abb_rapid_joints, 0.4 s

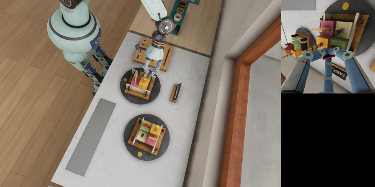R joints 8 29 100 -42 49 -43, 485 -206 966, -3 -53 -85, 42 77 -49, 2, tips 0 -7 146, 7 4 146, -10 7 148. Torso joints 281. Base. Camera 556 -676 1734, -8 40 -91, 94 34 7
MoveAbsJ [8.3,29.3,99.5,-42.2,49.1,-43.1], vmax, fine, tool0;
g_MoveTo 1.7;
Set_thumb [0.0,-7.0,146.2];
Set_index [6.5,3.5,146.0];
Set_middle [-10.2,6.6,147.7];
Set_torso [281.1];
Set_base [0.0,0.0,0.0];

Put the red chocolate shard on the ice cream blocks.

MoveAbsJ [6.1,27.0,109.2,-58.5,41.9,-21.8], vmax, fine, tool0;
g_MoveTo 0.0;
Set_thumb [0.0,1.1,142.4];
Set_index [-3.3,2.4,141.1];
Set_middle [3.9,-5.2,137.8];
Set_base [-0.1,0.0,0.0];
